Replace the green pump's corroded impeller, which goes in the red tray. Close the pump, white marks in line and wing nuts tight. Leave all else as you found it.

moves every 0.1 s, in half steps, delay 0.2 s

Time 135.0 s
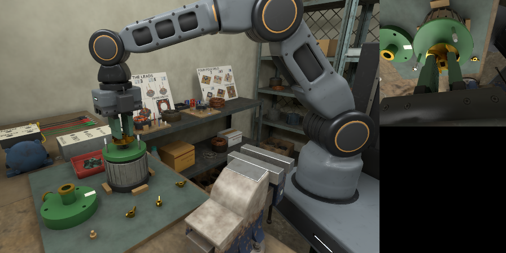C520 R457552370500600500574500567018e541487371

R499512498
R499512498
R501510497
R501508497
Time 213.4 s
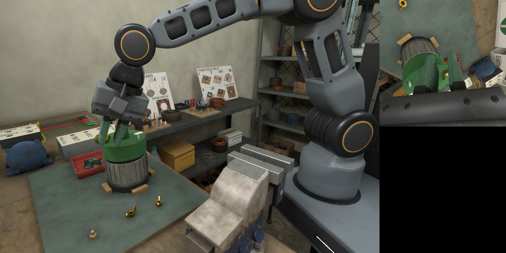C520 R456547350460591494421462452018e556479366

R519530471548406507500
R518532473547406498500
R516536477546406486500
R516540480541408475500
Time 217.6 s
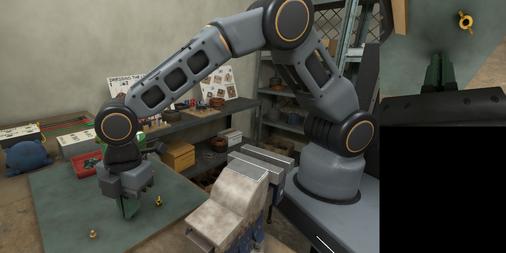C520 R466581339500600501591500458003e538491358

hold
R499502498500500500504
hold
hold
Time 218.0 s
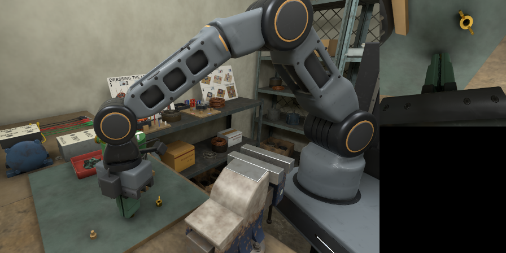C520 R466581339501600500591500458002e538492358

hold
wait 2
R497484499501498502500
R497464499499496510500
R494438502496490534500
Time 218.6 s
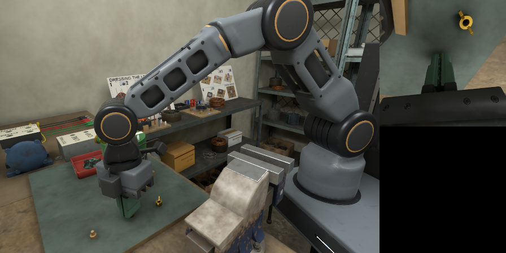C520 R466581339501600500591500458002e538492358

R488416508493484555500
R489398519496476563500
R491394533502472557500
R497404553509470518500
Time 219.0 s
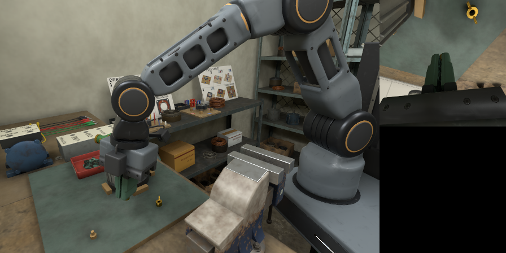C520 R465568340477597496591520464002e550482361

R502420571517470475500
R506446578518472445500
R512468579518478433500
R510486565512486449500
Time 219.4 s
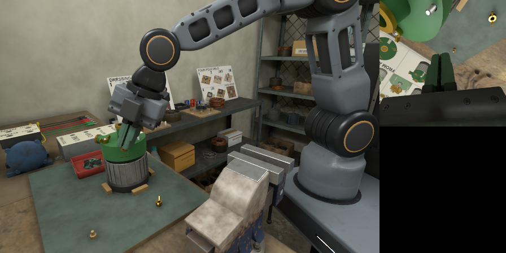C520 R465546351464593494593535487002e562476368

R505496547506490472500
R504500524
hold
R503500493
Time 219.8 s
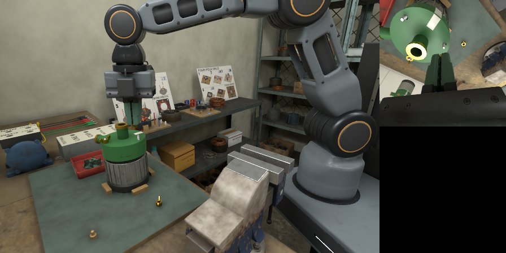C520 R467541366499600500600501501002e551481370

hold
hold
hold
hold
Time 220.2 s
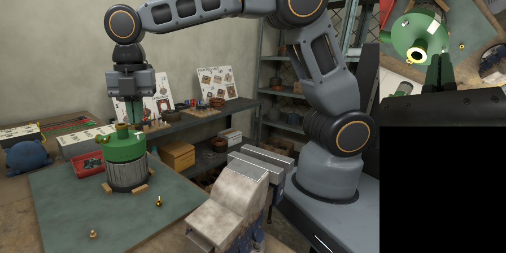C520 R467541367500600500600500501002e551481370

R491506501
hold
hold
hold
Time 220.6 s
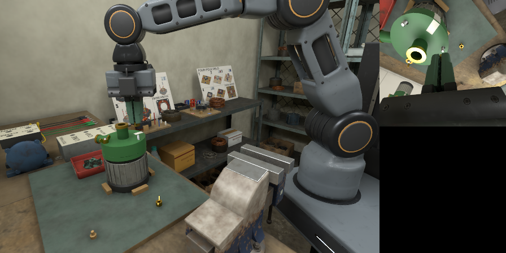C520 R467541367500600500600500501002e551481370

hold
R499504496
R498510497
R498514497
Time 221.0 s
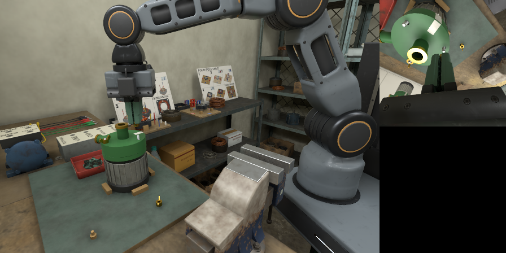C520 R467541367500600500600500501002e551481370

R497514499
R497512499
R499512498
R498514497
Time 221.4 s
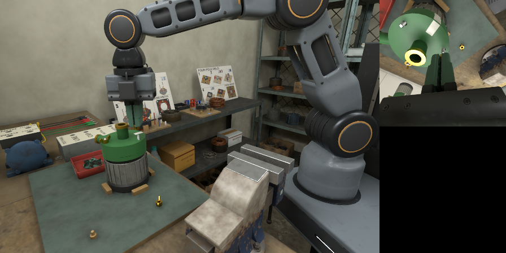C520 R467543367500600500600500501002e550481370

R496514498
R497514499502498499500
R497512499502484499500
R499510498500470500500
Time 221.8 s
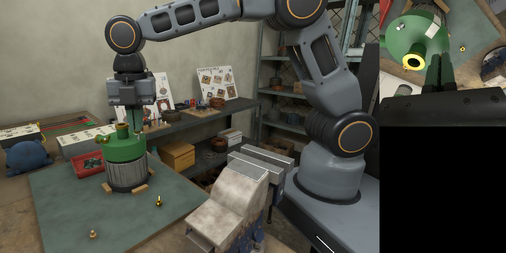C520 R467546367500600500600500501002e550482370

R499508498500466500500
R497508499500464500500
R497504499500464500500
R497504499500466500500
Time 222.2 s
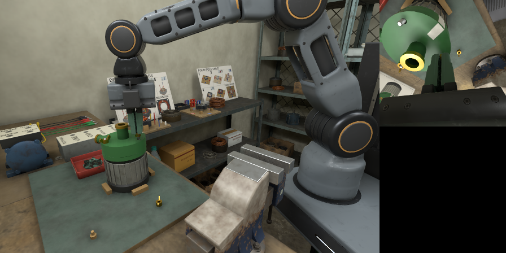C520 R467547367500600501598500519002e549482370

R497506499500478500500
R497510499
hold
hold
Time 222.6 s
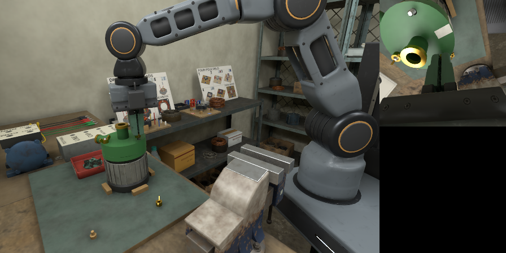C520 R467548367500600500591500542002e549482370

R496504501500550500500
R496504501500598500500
R496504501502616499500
R496504501502618499500
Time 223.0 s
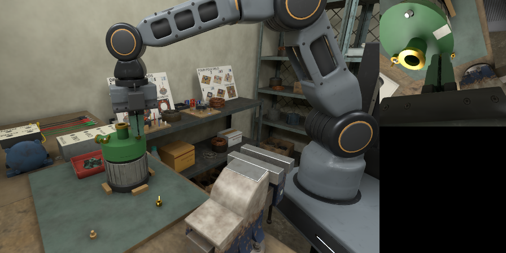C520 R467549367500600500596500529002e549482370

R497504499500616500500
R497504499500618500500
R497504499502618499500
R497504499500618500500
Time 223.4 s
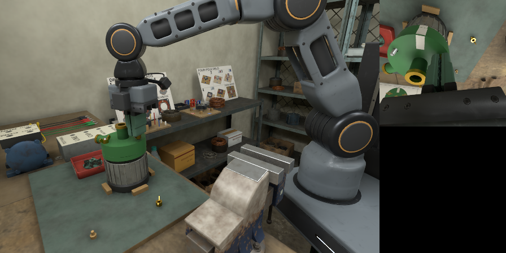C520 R467549367500600500584500445002e549482370

R497504499500618500500
R497504499499616498500
R497504499499614498500
R497504499500616500500
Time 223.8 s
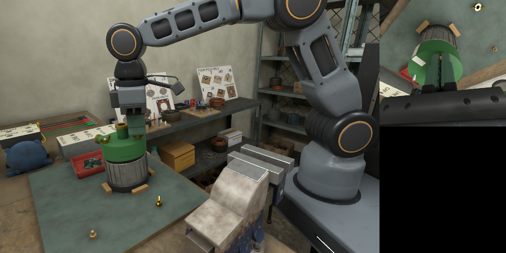C520 R467549367500600501499501400002e549482370

R497504499500616500500
R497504499499616498500
R497504499499616498500
R497504499499616498500
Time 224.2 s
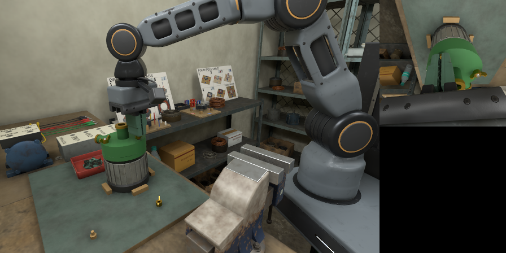C520 R467549367500600501422500438002e549482370

R496504498499614498500
R496504498500614500500
R496504498500616500500
R496504498498618501500
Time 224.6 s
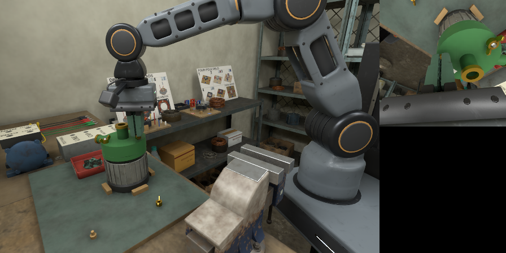C520 R467549367501600501400501509002e549482370

R496504498500616500500
R494504499500606500500
R496504501500568500500
hold
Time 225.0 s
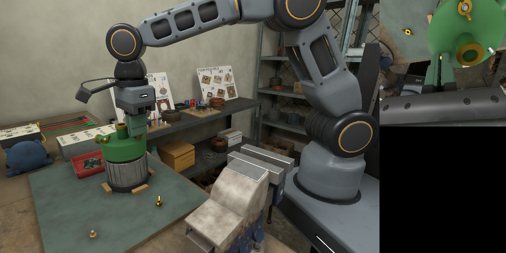C520 R467549367501600501444500583002e549482370

hold
hold
R497502499500500500500
hold
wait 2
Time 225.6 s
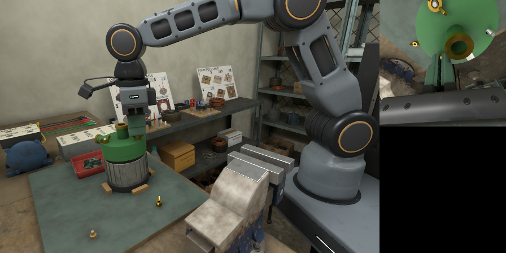C520 R467549367501600500472500596002e549482370

hold
hold
hold
hold
R497502499500500500513
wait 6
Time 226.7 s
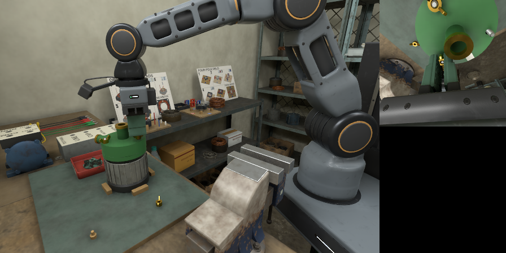C520 R467549367501600500472500596013e549482370

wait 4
R501500497
hold
hold
hold
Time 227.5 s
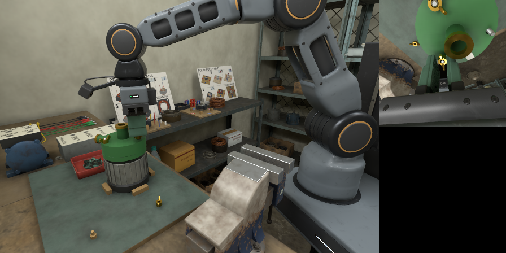C520 R467549367500600500471500596015e549482370

R496494498501456502500
R496488498501412502500
R499492498500398500500
R499500498500398500500
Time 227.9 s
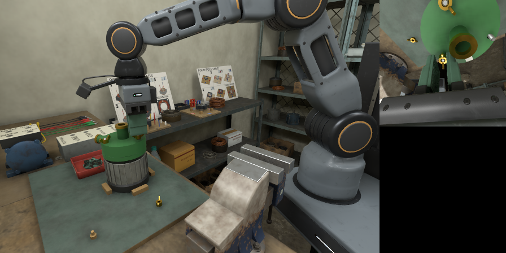C520 R467547367500600500450500587015e550482370

R497502499500398500500
R499502498502398499500
R499502498502398499500
R498502497500396500500
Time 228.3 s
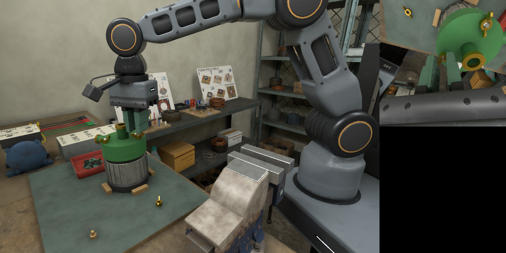C520 R467546367500600500404500527015e550481370

R497502499500396500500
R497502499500398500500
R499502498500400500500
R499502498500398500500
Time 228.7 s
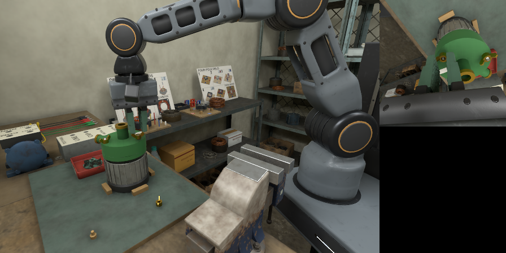C520 R467546367500600501413500450015e550482370

R497502499500398500500
R497504499500398500500
R498508497500396500500
R498512497500412500500
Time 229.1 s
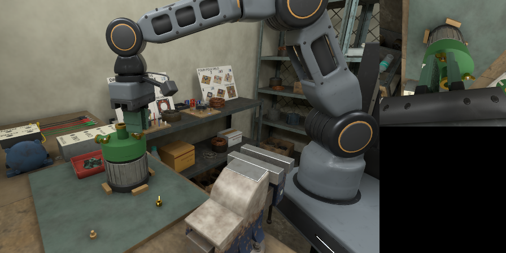C520 R467547367500600500474500404015e550482370

R497512499500486500500
R497510499502564499500
R499506498502596499500
R498502497500602500500
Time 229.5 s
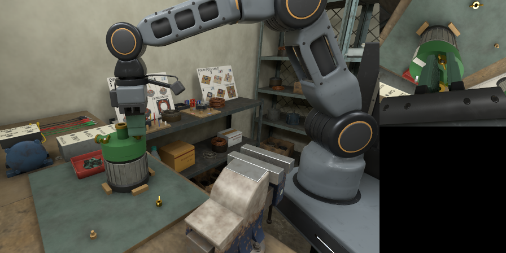C520 R467548367500600500506500400015e550482370

R499502498500602500497
R497502499500604500496
R497502499500604500509
R497502499500604500500
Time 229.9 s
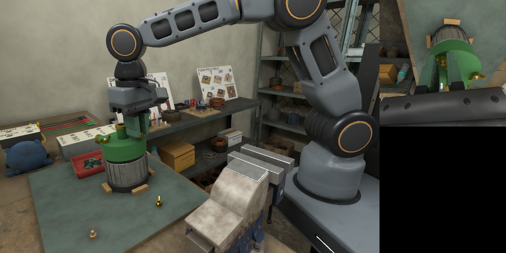C520 R467549366500600500434501425016e549482370

R499502498500602500490
R499502498500602500503
R499502498500602500500
R499502498500602500500
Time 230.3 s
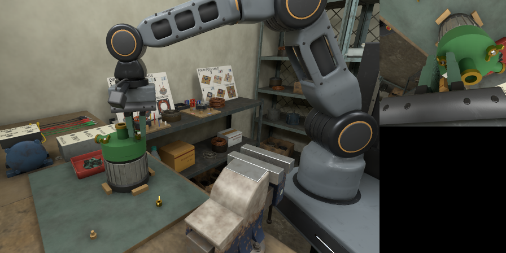C520 R467549366500600500400500503015e550482370

R499500498500604500500
R499502498499602498500
R499502498499604498500
R499500498500588500500
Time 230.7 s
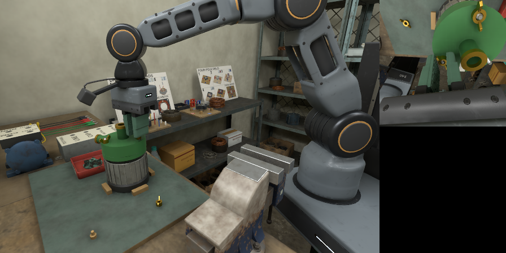C520 R467549367500600500425500566015e550482370

R499492498500510500500
R499486498500428500500
R498490497501392502500
R498498497503384501500
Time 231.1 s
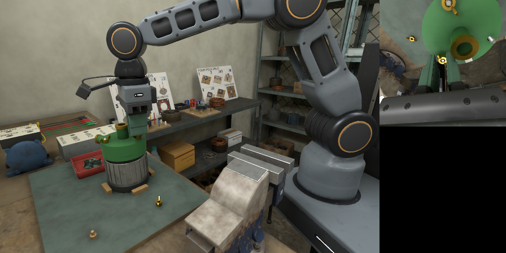C520 R467547367500600500447500585015e550482370

R499502498502384499500
R497504499500384500500
R497504499500384500500
R499502498500384500500
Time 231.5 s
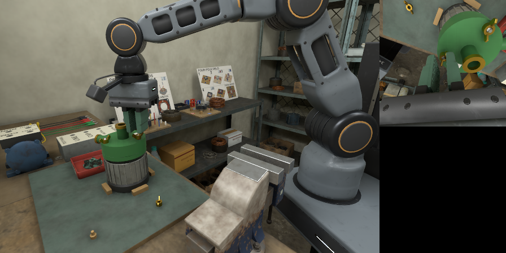C520 R467546366500600501401500514015e550481370

R499502498500384500500
R497502499502384499500
R497502499502384499500
R498502497500384500500
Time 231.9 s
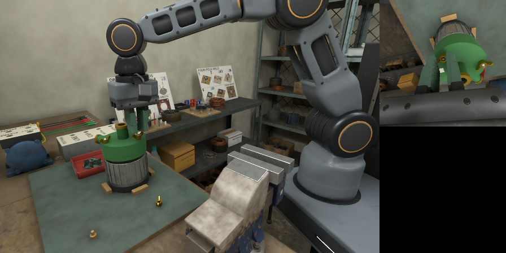C520 R467547367500600500426500432015e550481370

R499502498500386500500
R499502498500384500500
R497508499500384500500
R497512499500392500500
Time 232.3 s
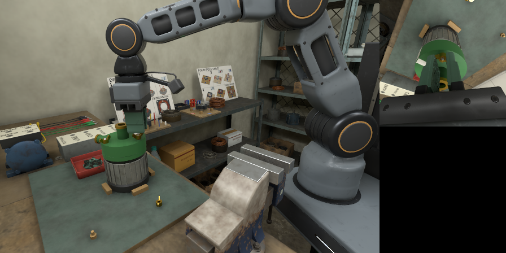C520 R467547367500600500506500400015e550482370

R497510499500434500500
R498504497500478500500
hold
hold
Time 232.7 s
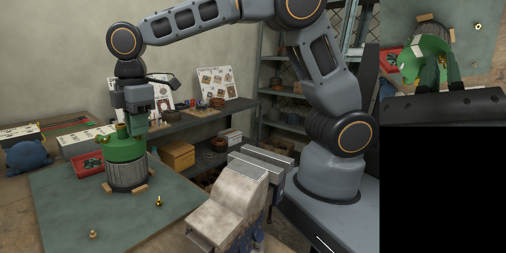C520 R467548367501600500564500423015e550482370

R497504499500550500500
R497508499500598500500
R497506499502614499500
R499504498502616499500
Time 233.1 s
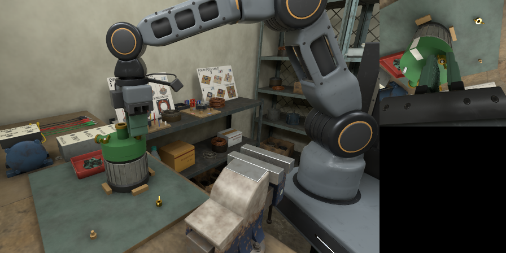C520 R467548367500600500542500409015e550482370

R499504498500616500500
R499502498500616500500
R497502499500616500500
R497502499500616500500
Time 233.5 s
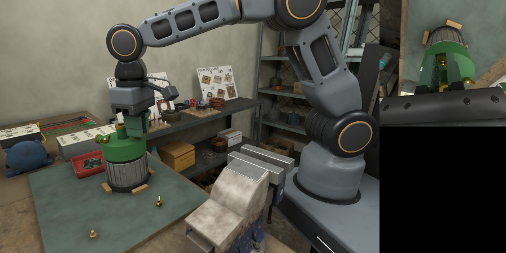C520 R467549366500600501447501415015e550482370

R497502499500616500500
R499502498500616500500
R499502498500616500500
R499502498500616500500
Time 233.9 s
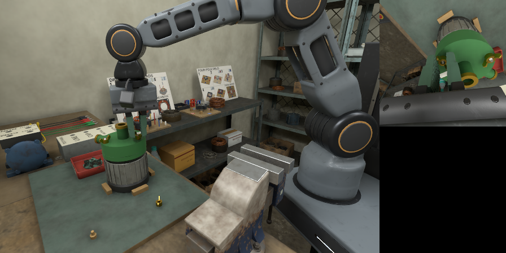C520 R467549366500600501401500487015e549482370

R499502498500616500500
R499502498500616500500
R499502498500616500500
R499500498500600500500
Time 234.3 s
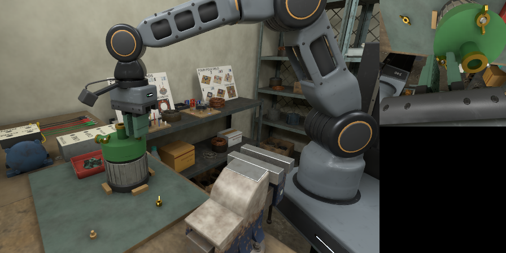C520 R467549367500600501420500561015e549482370

R499494498500518500500
R499486498500430500500
R499490498500392500500
R499498498500384500500
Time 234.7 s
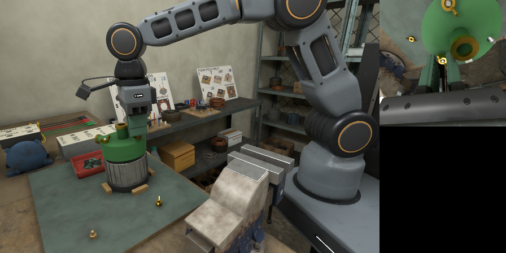C520 R467548367500600501447500585015e550482370

R497502499500382500500
R496502498500384500500
R498502497500384500500
R499504498500384500500
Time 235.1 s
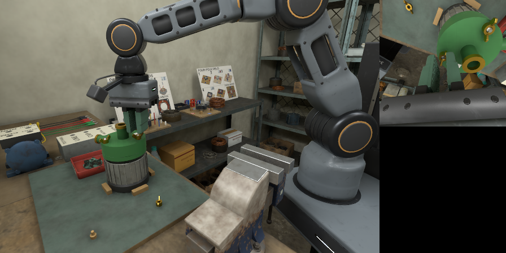C520 R467547367500600500400500503015e550482370

R499502498500386500500
R497502499502384499500
R497502499503384501500
R499502498500384500500
